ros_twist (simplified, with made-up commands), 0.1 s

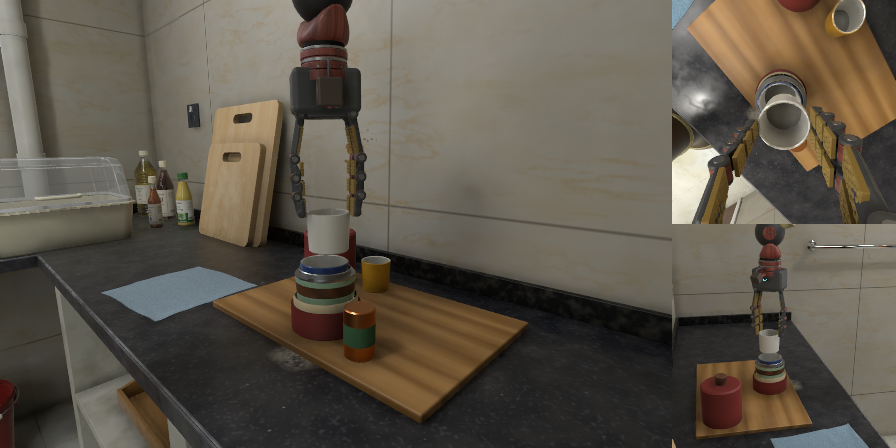R 629 -164 204, 0 -1 -100, 79 -61 1, 62. Camera 222 -541 281, 73 65 -19, 66 -75 -1

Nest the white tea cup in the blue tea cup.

twist: {linear: {x: 0.000, y: -0.006, z: -0.001}, angular: {x: 0.00, y: 0.00, z: 0.00}}
gripper: {position: 0.058}
